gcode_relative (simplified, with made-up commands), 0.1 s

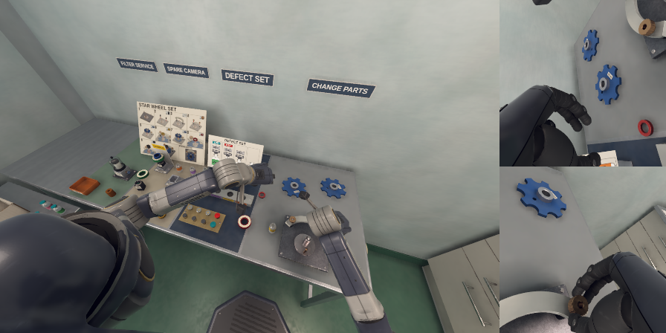R 448 -171 951, 1 -1 -100, 70 -72 1, 17, tips 14 30 124, 24 62 125, 6 62 125, -10 43 56, -22 42 51. L 512 117 1053, 51 25 -82, -44 90 0, 35, tips 15 -22 125, 24 -72 125, 7 -72 125, -10 -40 66, -21 -39 60. Base. Camera 109 25 1575, 65 21 -73, 31 -95 0

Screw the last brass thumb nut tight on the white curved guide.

T1 G91 G1 X0.2 Y0.2 Z-1.1 A0.5 B0.2 C5.5 S19.6
T1 M100 (thumb) 0.0 -1.3 0.1
T1 M100 (index) 0.0 1.1 0.0
T1 M100 (middle) 0.1 1.2 0.0
